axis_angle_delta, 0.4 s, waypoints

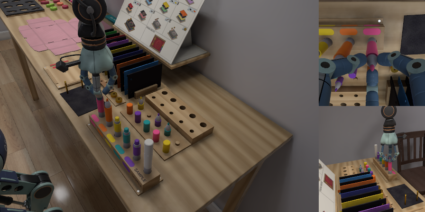R 337 -99 125, 0 1 -100, 45 89 1, 18, tips 0 -17 146, 15 8 145, -14 9 145. Base. Camera 149 -650 559, 45 62 -64, 83 -55 6

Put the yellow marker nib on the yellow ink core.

position: 6.4 0.6 2.0; rotation: -0.79 0.61 -0.01 0.6; gripper: 2.6; thumb: 0.0 -0.4 0.1; index: 0.2 0.1 0.0; middle: -0.4 0.2 0.1
base: 0.0 0.0 0.0
